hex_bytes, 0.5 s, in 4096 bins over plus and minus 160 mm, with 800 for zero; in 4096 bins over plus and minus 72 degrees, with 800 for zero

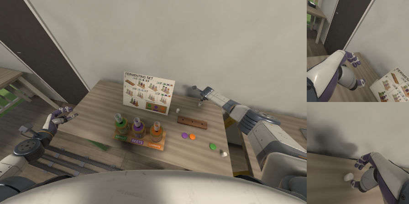R 429 695 559, 2 100 3, 68 -4 73, 40, tips 15 19 124, 24 74 126, 6 74 125, -10 40 66, -21 39 59. L -461 494 311, 56 34 75, 80 0 -60, 45, tips 15 -17 125, 23 -77 125, 6 -76 125, -10 -40 66, -22 -39 60. Base. Head 0 52. Camera 769, 0 79 62, 100 0 0

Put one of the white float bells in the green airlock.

81D7D4986800800800935800800800800800800800800800800800800800800800800800800800800800891800800800800800800800800800800800800800800800800800800800800
